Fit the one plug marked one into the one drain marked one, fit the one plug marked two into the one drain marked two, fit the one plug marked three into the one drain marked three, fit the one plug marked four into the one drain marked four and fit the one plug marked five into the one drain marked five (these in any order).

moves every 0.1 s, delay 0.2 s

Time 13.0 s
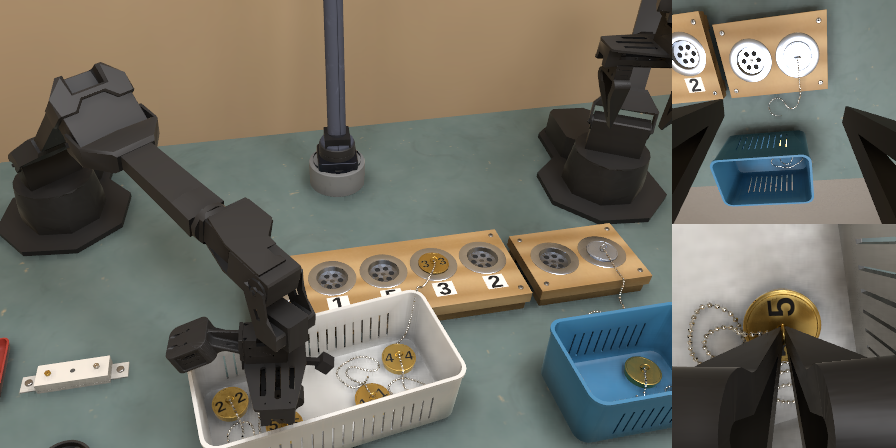C540 R480662351489598486510487401002 L597605421506600495600494507066

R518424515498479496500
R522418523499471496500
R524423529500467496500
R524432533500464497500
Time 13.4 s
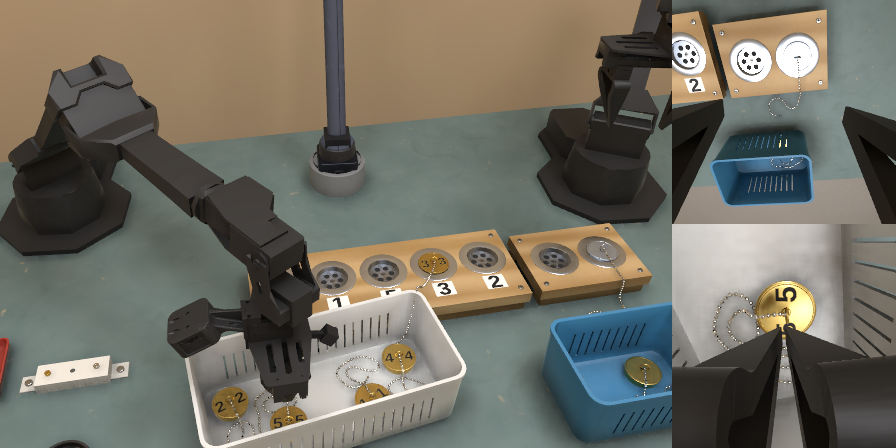C540 R483650355491599487530490405000 L597605421506600495600494507066

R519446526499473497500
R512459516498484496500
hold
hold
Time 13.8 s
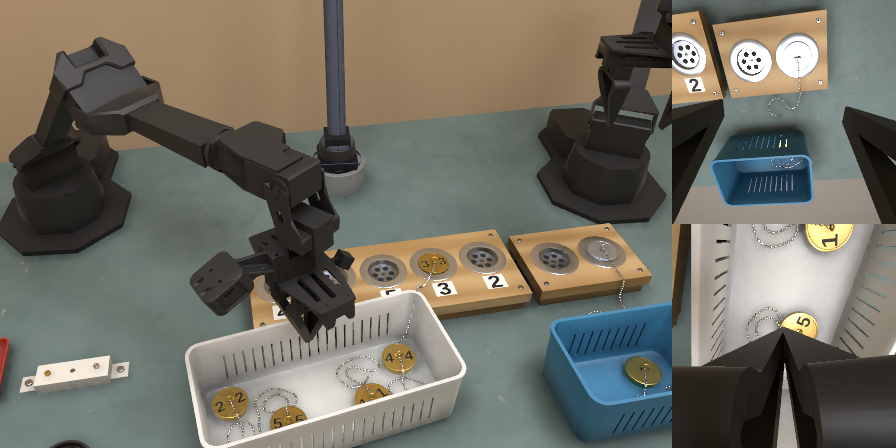C540 R489639364493599488558494419000 L597605421506600495600494507066

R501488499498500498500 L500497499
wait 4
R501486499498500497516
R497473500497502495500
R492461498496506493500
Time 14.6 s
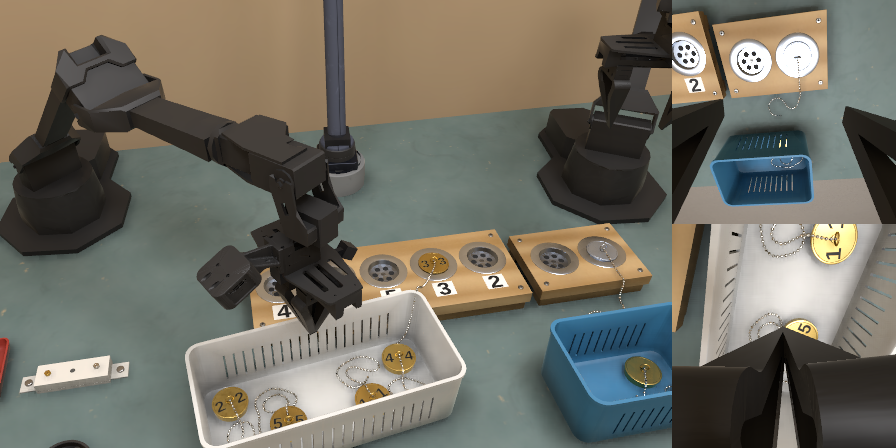C540 R489639365494599488560494420000 L597605421506600495600494507066

R487464491496514493500
R483476482497522495500
R482497472496528497500
R483511466495530498500
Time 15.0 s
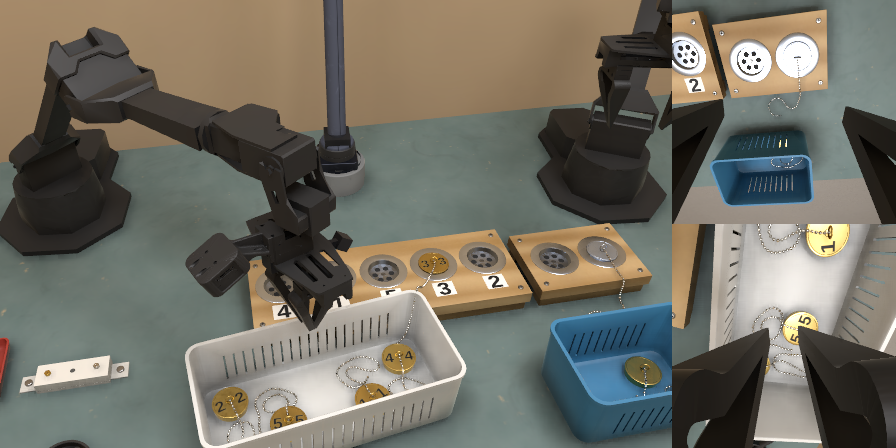C540 R487635364496599488553492416016 L598605421506600495600494507066

R488527468494526499500
R492534475494519500500
R496532484495512500500
R499528491
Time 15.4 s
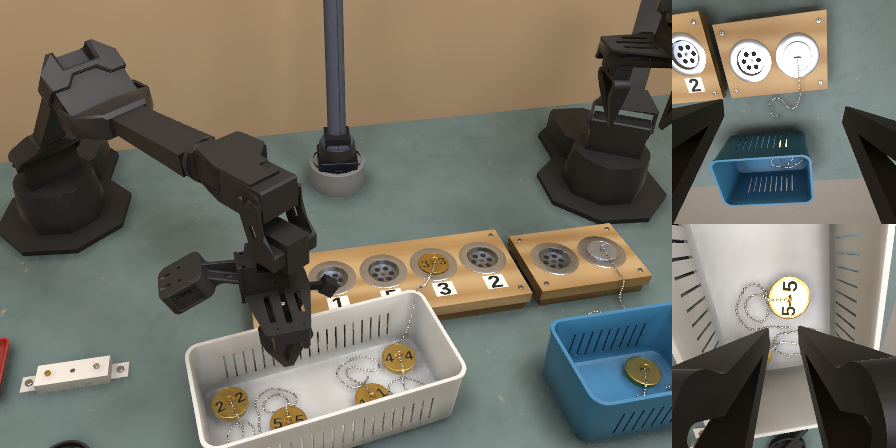C540 R482641355492599486523488404016 L598605421506600495600494507066

R501517495
R501508497498501499500
R500502498
R500498498
